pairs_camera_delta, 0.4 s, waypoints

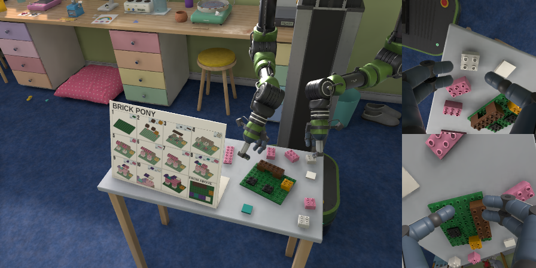R 190 78 1111, 6 77 64, 72 -47 50, 37, tips 0 -28 130, 12 26 131, -12 25 131. L 416 65 1126, 5 76 65, -5 65 -76, 43, tips 0 31 129, 12 -29 131, -12 -29 131. Base. Camera 848, -5 -76 -65

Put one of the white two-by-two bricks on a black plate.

R: position x=-154 y=-72 z=+50 rotation rx=+1.5 ry=+17.4 rz=+15.4 grip=+5 thumb thumb_x=+0 thumb_y=-2 thumb_z=+0 index index_x=+0 index_y=+3 index_z=+0 middle middle_x=+0 middle_y=+4 middle_z=+0 | L: position x=+0 y=+2 z=+2 rotation rx=+0.0 ry=-0.1 rz=+0.1 grip=+1 thumb thumb_x=+0 thumb_y=+0 thumb_z=+0 index index_x=+0 index_y=+0 index_z=+0 middle middle_x=+0 middle_y=+0 middle_z=+0 | base forward=+0 left=+0 turn_left=+0.0
